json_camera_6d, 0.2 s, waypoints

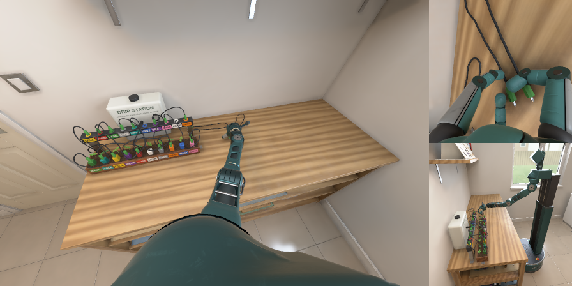R 116 -73 958, 0 -1 100, 0 100 1, 10, tips 0 0 153, 17 10 112, -17 10 112. Base. Camera 709, 0 -64 -77
{"arm": {"position": [0.116, -0.073, 0.958], "rotation": [1.000, 0.000, 0.000, 0.000, 1.000, 0.008], "gripper": 0.010, "thumb": [0.000, 0.000, 0.153], "index": [0.017, 0.010, 0.112], "middle": [-0.017, 0.010, 0.112]}, "base": [0.000, 0.000, 0.000]}

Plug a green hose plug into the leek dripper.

{"arm": {"position": [0.116, -0.071, 0.959], "rotation": [1.000, 0.000, 0.000, 0.000, 1.000, 0.007], "gripper": 0.010, "thumb": [0.000, 0.000, 0.153], "index": [0.017, 0.010, 0.112], "middle": [-0.017, 0.010, 0.112]}, "base": [0.000, 0.000, 0.000]}
